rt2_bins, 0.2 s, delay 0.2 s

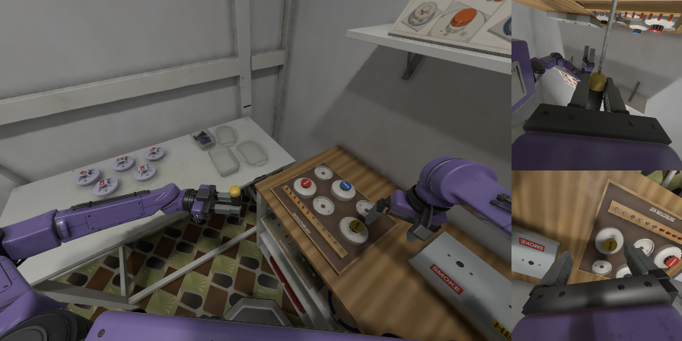R 358 -351 190, 0 0 -100, 39 92 0, 94. L 396 82 193, 0 -100 -6, 100 1 0, 29. Base. Head 4 48. Camera 129 6 648, 67 5 -74, 7 -100 0

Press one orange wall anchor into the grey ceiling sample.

0 128 128 128 128 128 128 0 128 128 128 128 128 128 255 128 128 142 128 128
